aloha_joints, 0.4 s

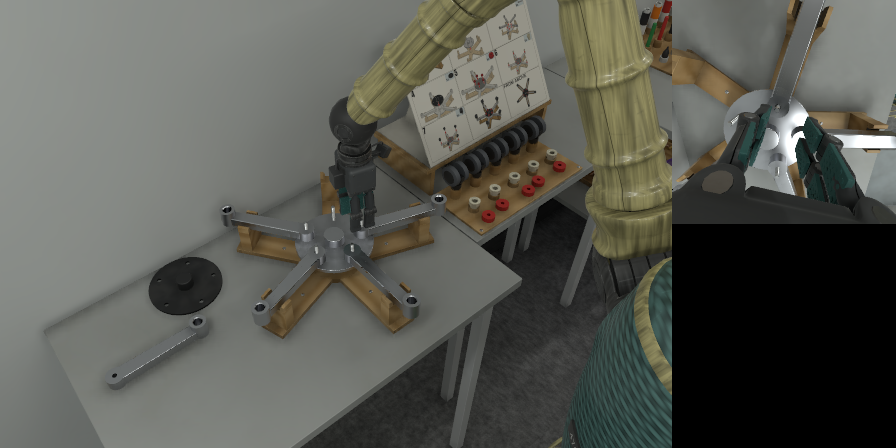R joints 164 13 -29 124 -7 -35 131, 512 -500 140, -1 0 -100, -39 92 0, 44. Torso joints 532. Camera 502 416 1033, 4 -70 -71, -100 -1 -4
[2.858, 0.234, -0.503, 2.173, -0.117, -0.614, 2.295, 0.39, 0.532]

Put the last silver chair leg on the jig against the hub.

[2.741, 0.191, -0.334, 2.037, -0.062, -0.669, 2.347, 0.39, 0.532]
